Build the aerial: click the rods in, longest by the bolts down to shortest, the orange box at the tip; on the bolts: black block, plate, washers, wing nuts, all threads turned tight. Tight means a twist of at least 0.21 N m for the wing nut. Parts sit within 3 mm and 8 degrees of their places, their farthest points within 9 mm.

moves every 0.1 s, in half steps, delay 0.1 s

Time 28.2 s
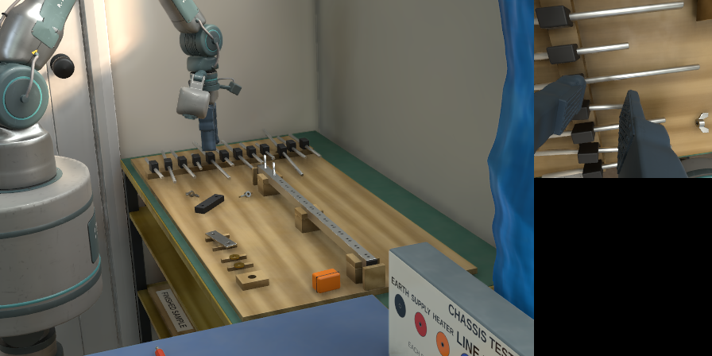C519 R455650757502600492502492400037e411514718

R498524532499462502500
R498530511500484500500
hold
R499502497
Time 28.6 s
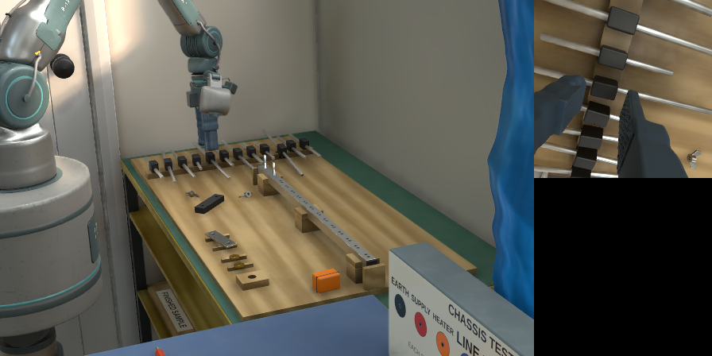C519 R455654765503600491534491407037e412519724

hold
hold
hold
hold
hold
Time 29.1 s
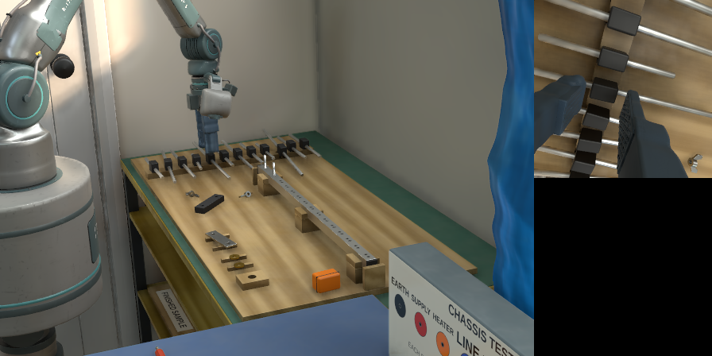C519 R455655765503600491535491407037e412519725

R498496496
hold
R499496497
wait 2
R497510501
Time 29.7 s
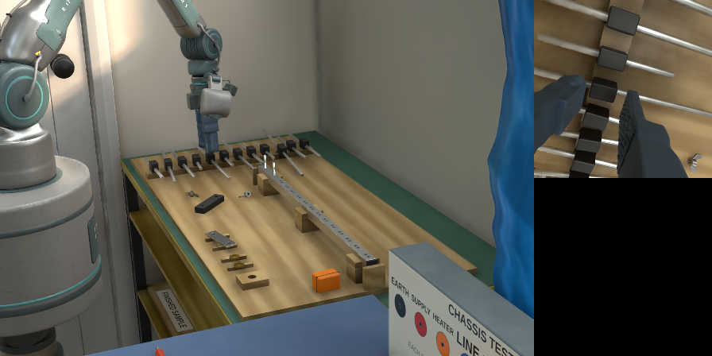C519 R456655765503600491535491407037e412519724

R498522503502500501500
R498530506
R499526504
hold
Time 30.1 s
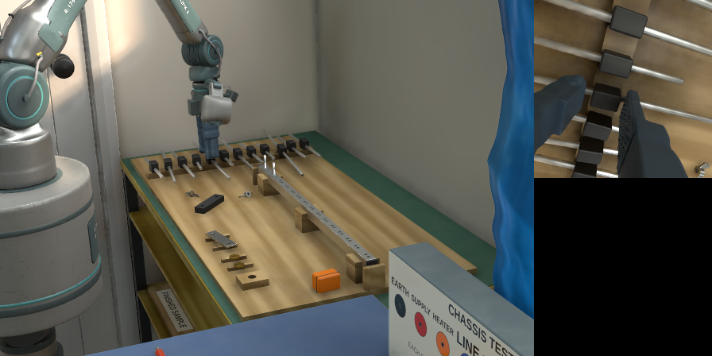C519 R455659766503600492535491407037e414521726

R498504499
R498504499501500498490
R498504499500500500490
R498504499500500500490
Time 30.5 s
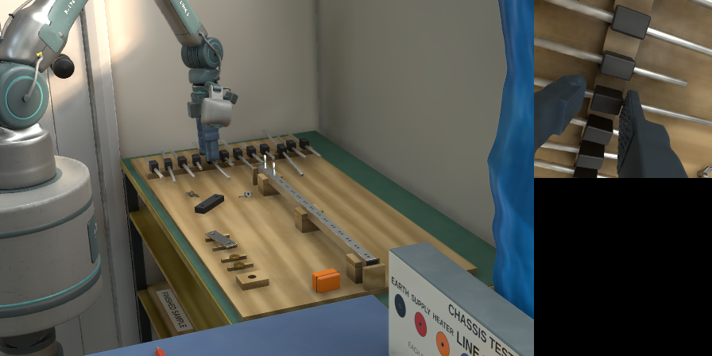C519 R455660766503600492535492407037e414522727

hold
R497504498500500500490
R497504498500500500490
R497504498500500500490
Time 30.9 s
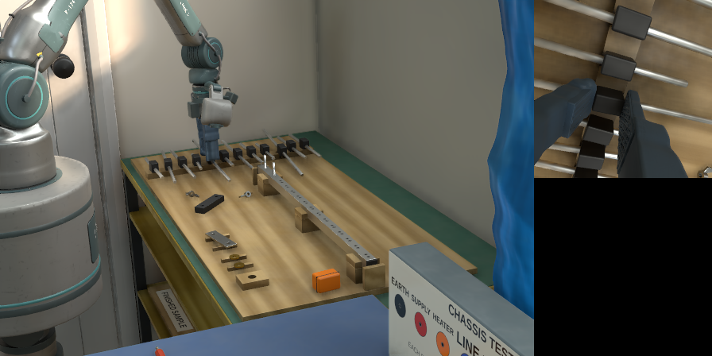C519 R455660766503600492535491407027e414522727

hold
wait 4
R498480496
R498454496500502500500
R502414494
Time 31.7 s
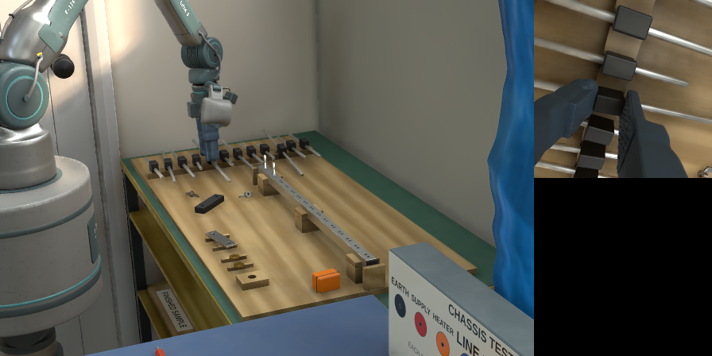C519 R455660766503600492535491407026e414522727

R506394487500508500500
R519400467500522500500
R532426444500538500500
R543460428500550500500
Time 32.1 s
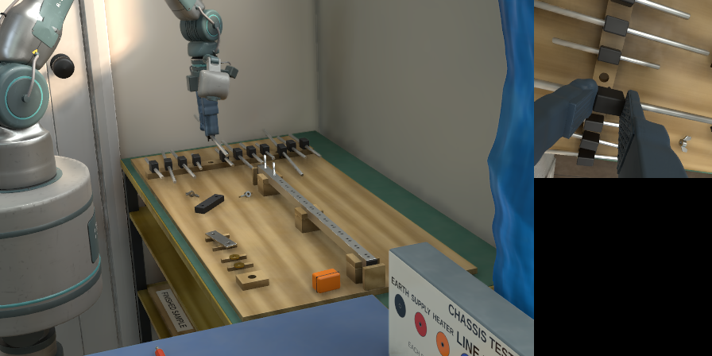C519 R457642764503600492528492404026e408512718

R547484421500556500500
R548498417499558502500
R548498417497558501500
R548496417498558499500
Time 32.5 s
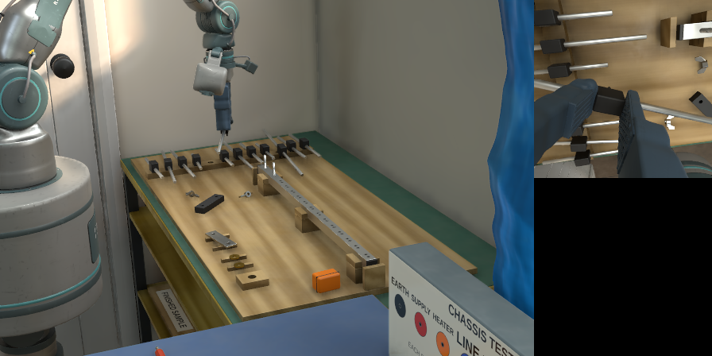C519 R466637749499600492492492401026e412510709

R548498417498558499500
R548498417498558499500
R550498418500558500500
R550496418500558500500
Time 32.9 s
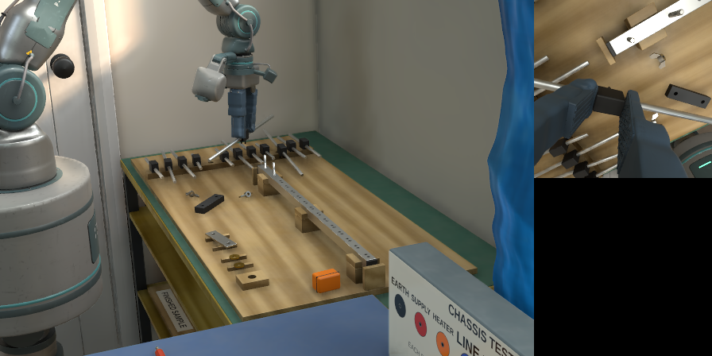C519 R474637735496600492457491410026e418510702

R548498417498558499500
R548498417498558499500
R547500421498556499500
R543510428500552500500
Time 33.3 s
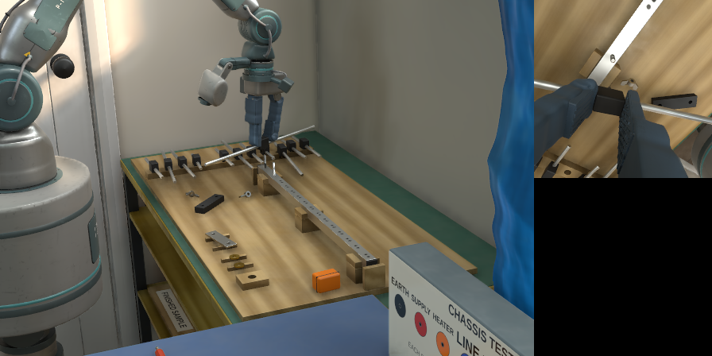C519 R486637716493600495422491439026e423511694

R535522439498544499500
R521536461498526499500
R508540484499510497500
R499528497
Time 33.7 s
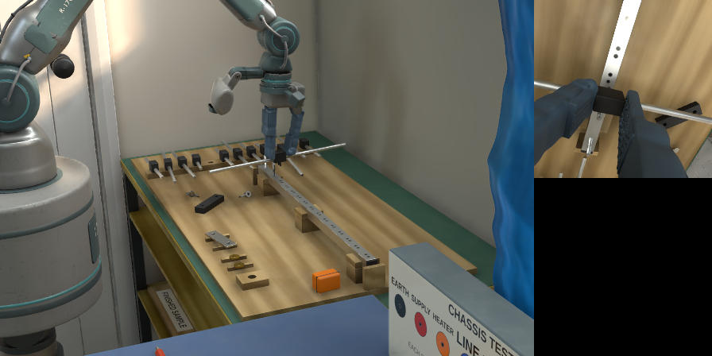C519 R493641704491600497407491465026e430514688

hold
R498498499500500500500
hold
hold
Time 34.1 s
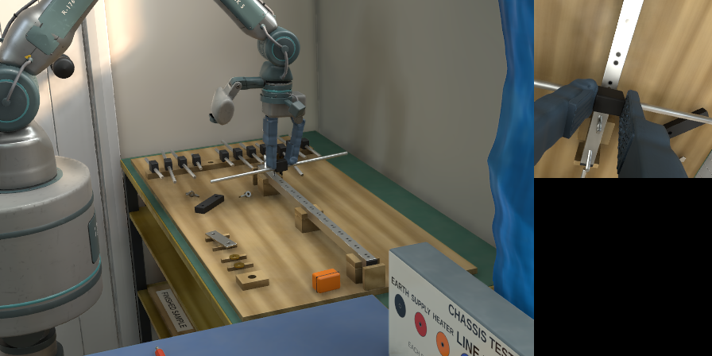C519 R493645704492600497407491466026e432516689

R498506499499500502500
R498514499498500506500
R498518499498500506500
R498512499499500504500
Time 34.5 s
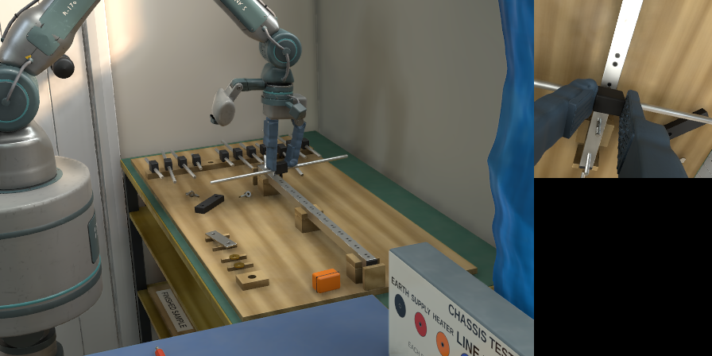C519 R493647704490599496407489466026e433517689

R497508498
R498506499
hold
hold
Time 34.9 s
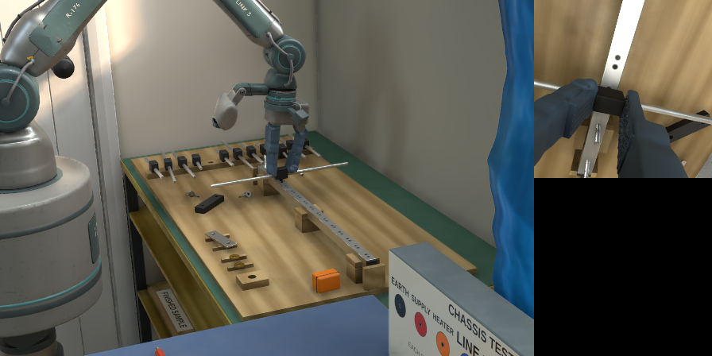C519 R494649704488599496407487466026e435519689

hold
hold
hold
R497498501
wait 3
R497510501
R497520501
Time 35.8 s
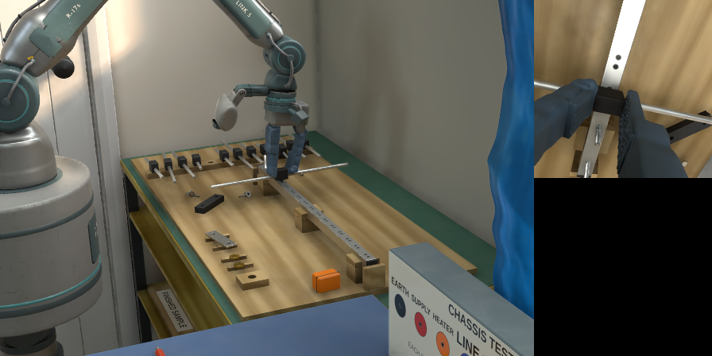C519 R494650704488599496407487466026e435520690

R496528499
R496530499
R496532499
R496530499
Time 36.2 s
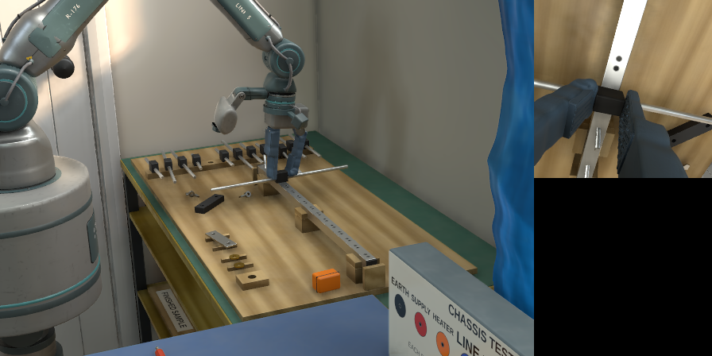C519 R493651704489599496407488466026e436521690

R496520499
R497508501
R497498501
R497490501
